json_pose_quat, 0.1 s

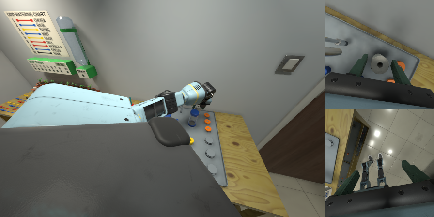R 325 -168 348, 0 0 -100, 0 -100 0, 110. L 630 561 82, 15 31 -94, 91 -43 0, 60. Base. Head 66 39. Camera 116 78 606, 32 71 -63, 91 -41 0
{"right": {"position": [0.325, -0.168, 0.348], "rotation": [0.001, -1.000, 0.000, -0.002], "gripper": 0.110}, "left": {"position": [0.630, 0.561, 0.082], "rotation": [0.095, -0.831, -0.527, -0.148], "gripper": 0.060}, "base": [0.000, 0.000, 0.000], "head": [1.151, 0.686]}

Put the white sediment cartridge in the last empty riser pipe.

{"left": {"position": [0.629, 0.560, 0.071], "rotation": [0.095, -0.833, -0.524, -0.148]}}
